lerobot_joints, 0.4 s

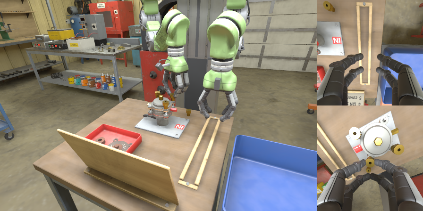R joints -41 -25 71 68 118 150 -87, 360 44 957, 0 0 -100, -41 -91 0, 16, tips 18 -15 146, 18 16 146, -18 5 142, -18 -6 142. L joints 4 -21 62 74 117 152 23, 450 221 946, 0 -1 -100, 0 100 -1, 31, tips 19 24 146, 18 -24 146, -18 -24 147, -18 24 146. Torso joints 779. Base. Camera 973 296 1251, -77 -42 -47, -45 89 -5
{"right_j1.pos": -41.0, "right_j2.pos": -25.2, "right_j3.pos": 70.8, "right_j4.pos": 67.9, "right_j5.pos": 118.1, "right_j6.pos": 149.9, "right_j7.pos": -86.8, "right_grip.pos": 12, "right_thumb_x.pos": 18.0, "right_thumb_y.pos": -15.3, "right_thumb_z.pos": 146.4, "right_index_x.pos": 18.4, "right_index_y.pos": 16.3, "right_index_z.pos": 146.1, "right_middle_x.pos": -18.4, "right_middle_y.pos": 5.5, "right_middle_z.pos": 142.3, "right_ring_x.pos": -18.4, "right_ring_y.pos": -5.5, "right_ring_z.pos": 142.3, "left_j1.pos": 3.8, "left_j2.pos": -21.4, "left_j3.pos": 62.3, "left_j4.pos": 73.5, "left_j5.pos": 117.0, "left_j6.pos": 151.8, "left_j7.pos": 23.1, "left_grip.pos": 25, "left_thumb_x.pos": 18.7, "left_thumb_y.pos": 23.6, "left_thumb_z.pos": 146.3, "left_index_x.pos": 18.4, "left_index_y.pos": -23.7, "left_index_z.pos": 146.4, "left_middle_x.pos": -18.4, "left_middle_y.pos": -23.5, "left_middle_z.pos": 146.7, "left_ring_x.pos": -18.4, "left_ring_y.pos": 23.5, "left_ring_z.pos": 146.2, "t1.pos": 778.6, "forward.pos": 0.0, "left.pos": 0.0, "turn_left.pos": 0.0}

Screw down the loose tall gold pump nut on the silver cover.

{"right_j1.pos": -40.9, "right_j2.pos": -20.2, "right_j3.pos": 67.3, "right_j4.pos": 67.0, "right_j5.pos": 117.4, "right_j6.pos": 150.9, "right_j7.pos": -33.8, "right_grip.pos": 1, "right_thumb_x.pos": 18.3, "right_thumb_y.pos": -1.8, "right_thumb_z.pos": 140.4, "right_index_x.pos": 18.4, "right_index_y.pos": -2.2, "right_index_z.pos": 138.6, "right_middle_x.pos": -18.4, "right_middle_y.pos": -1.9, "right_middle_z.pos": 139.0, "right_ring_x.pos": -18.4, "right_ring_y.pos": 1.9, "right_ring_z.pos": 139.0, "left_j1.pos": 3.8, "left_j2.pos": -21.5, "left_j3.pos": 62.6, "left_j4.pos": 73.5, "left_j5.pos": 116.8, "left_j6.pos": 152.0, "left_j7.pos": 23.0, "left_grip.pos": 25, "left_thumb_x.pos": 19.2, "left_thumb_y.pos": 23.4, "left_thumb_z.pos": 146.3, "left_index_x.pos": 18.4, "left_index_y.pos": -23.4, "left_index_z.pos": 146.3, "left_middle_x.pos": -18.4, "left_middle_y.pos": -23.8, "left_middle_z.pos": 146.7, "left_ring_x.pos": -18.4, "left_ring_y.pos": 23.4, "left_ring_z.pos": 146.3, "t1.pos": 777.7, "forward.pos": 0.0, "left.pos": 0.1, "turn_left.pos": 0.0}
